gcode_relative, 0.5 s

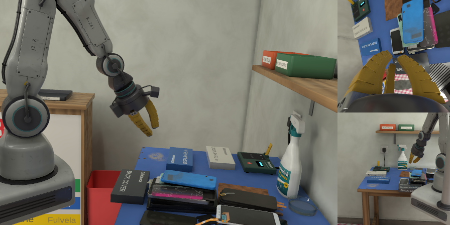R 405 -86 211, 54 -13 -83, -65 -70 -31, 17. Camera -212 -814 508, 67 70 -24, 74 -67 7

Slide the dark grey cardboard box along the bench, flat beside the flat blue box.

G91 G1 X-1.2 Y27.2 Z-109.0 A2.8 B9.6 C3.1 S13.9
